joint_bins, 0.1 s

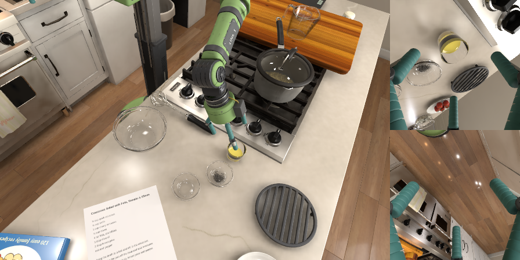R joints 114 9 -84 87 -67 101 -98, 412 35 1271, 0 0 -100, 0 100 0, 102. L joints 21 98 -46 85 73 -69 70, 307 692 1027, -9 42 -90, -94 27 22, 102. Torso joints 855. Camera 691 776 1589, -49 -27 -83, -55 83 5

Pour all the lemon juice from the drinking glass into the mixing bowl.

128 128 128 128 128 128 128 255 128 128 127 128 128 129 129 255 128
